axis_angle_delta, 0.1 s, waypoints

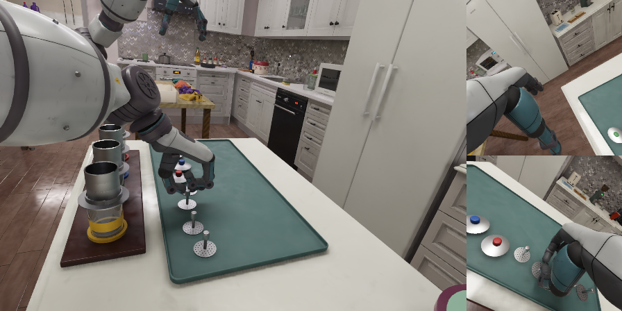R 734 -312 37, 1 0 -100, 100 -4 1, 0, tips 24 43 134, 27 70 137, 8 55 93. L 818 189 384, 0 0 -100, -100 0 0, 119, tips 22 14 152, 30 -130 154, 6 -130 154. Camera 607 -798 353, 39 83 -39, 92 -38 11

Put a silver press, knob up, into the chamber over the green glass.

right position: 0.0 0.0 0.5; rotation: -0.28 0.90 -0.33 0.3; gripper: 0.0; thumb: 0.1 0.5 -0.3; index: 0.1 -0.5 -0.3; middle: 0.0 0.0 -0.5
left position: 0.0 0.0 0.0; rotation: -0.56 0.71 0.43 0.1
